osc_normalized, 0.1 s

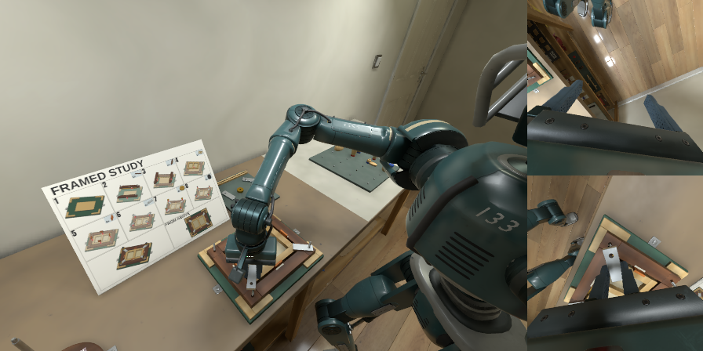R 467 -49 892, -5 -6 -100, 100 -8 -5, 21. L 349 290 1057, 0 0 -100, 0 100 0, 110. Base. Camera 482 296 1432, -6 -82 -57, -100 3 6

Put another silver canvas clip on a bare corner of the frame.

[0.000, 0.000, 0.000, 0.000, 0.000, 0.000, 0.82, 0.000, 0.000, 0.000, 0.000, 0.000, 0.000, -1.00, 0.000, 0.000, 0.000]
